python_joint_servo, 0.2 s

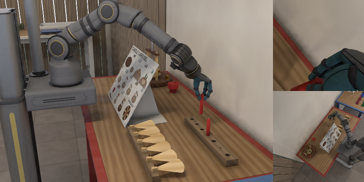R joints 29 50 -8 74 53 37 -78, 576 -256 145, 0 0 -100, 99 12 0, 6, tips 13 30 105, 20 47 105, 5 49 105. Torso joints 595. Base. Camera 46 -1333 594, 22 92 -34, 97 -24 -2
arm.servo_j([0.505, 0.881, -0.146, 1.289, 0.927, 0.649, -1.357])
arm.gripper.move(0.006)
arm.move_thumb(0.013, 0.030, 0.105)
arm.move_index(0.020, 0.047, 0.105)
arm.move_middle(0.005, 0.049, 0.105)
torso.move(0.595)
base.move(0.000, 0.000, 0.000)

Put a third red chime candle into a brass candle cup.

arm.servo_j([0.479, 0.862, -0.151, 1.284, 0.898, 0.683, -1.337])
arm.gripper.move(0.000)
arm.move_thumb(0.014, 0.039, 0.102)
arm.move_index(0.019, 0.043, 0.104)
arm.move_middle(0.005, 0.044, 0.103)
